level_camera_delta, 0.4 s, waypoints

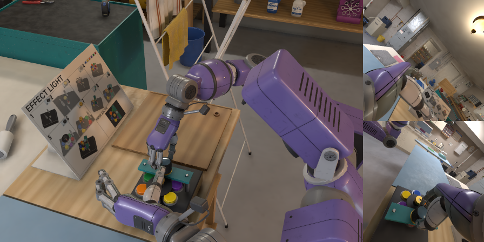R -54 829 808, 0 100 0, -60 0 -80, 34, tips 15 21 124, 24 70 125, 6 70 126, -10 41 66. L -101 582 533, -16 8 98, 99 4 15, 96, tips 15 12 123, 21 -106 124, 4 -106 125, -13 -107 122. Base. Camera 986, 0 64 77, 100 1 0

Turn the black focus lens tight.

R500500500500511500483t501517496i499494499m500493497r500500497 L500500500 B500500500
